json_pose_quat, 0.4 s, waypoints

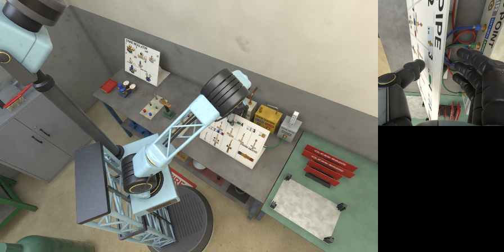R 640 259 229, -3 -2 -100, 83 56 -4, 61, tips 0 -45 176, 30 39 178, 0 39 178, -30 39 178. Base. Camera 278 -404 1344, 6 55 -84, 94 -32 -15
{"arm": {"position": [0.640, 0.259, 0.229], "rotation": [0.010, -0.467, -0.884, 0.018], "gripper": 0.061, "thumb": [0.000, -0.045, 0.176], "index": [0.030, 0.039, 0.178], "middle": [0.000, 0.039, 0.178], "ring": [-0.030, 0.039, 0.178]}, "base": [0.000, 0.000, 0.000]}

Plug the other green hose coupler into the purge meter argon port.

{"arm": {"position": [0.637, 0.253, 0.229], "gripper": 0.051, "thumb": [0.000, -0.038, 0.176], "index": [0.030, 0.034, 0.178], "middle": [0.000, 0.034, 0.178], "ring": [-0.030, 0.034, 0.178]}, "base": [0.000, 0.000, -0.001]}
